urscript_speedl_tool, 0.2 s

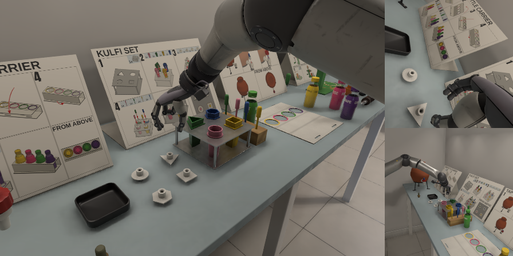R -50 292 571, 0 100 0, -97 0 25, 39, tips 13 13 104, 20 64 105, 5 64 105, -8 34 55. Base. Camera 399, 1 46 89, 100 -2 0

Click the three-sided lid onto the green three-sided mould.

speedl(in_tool([0.001, 0.000, 0.129, 0.01, 0.00, -0.25]), a=5)
rq_move(133)
set_thumb([0.000, 0.000, 0.000])
set_index([0.000, 0.000, 0.000])
set_middle([0.000, 0.000, 0.000])
set_ring([0.000, 0.000, 0.000])
set_base([0.000, 0.000, 0.00])
